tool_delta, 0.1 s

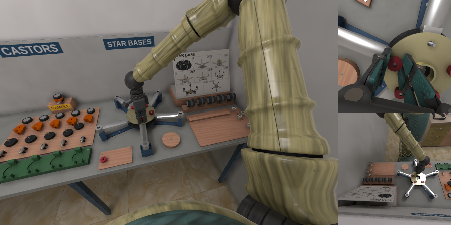R -155 530 553, 0 100 0, -39 0 92, 26. Base. Head -24 42. Camera 624, 0 66 75, 100 0 0

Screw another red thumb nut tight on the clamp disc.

R501500500500500522491 E501500
